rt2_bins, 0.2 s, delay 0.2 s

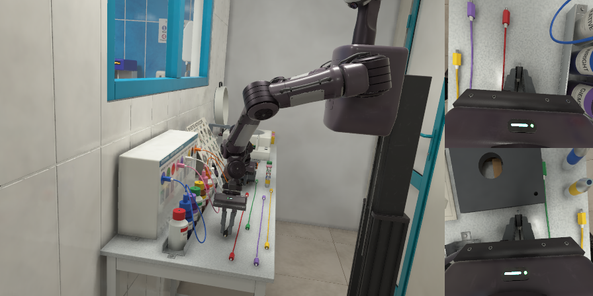R 430 -362 29, -2 -41 -91, -100 5 0, 14. L 435 164 28, 1 42 -91, 100 -1 1, 14. Base. Camera 330 1217 555, 13 -97 -22, -99 -15 8

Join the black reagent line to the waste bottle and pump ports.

0 125 141 143 146 113 112 255 125 119 155 121 121 108 255 128 128 128
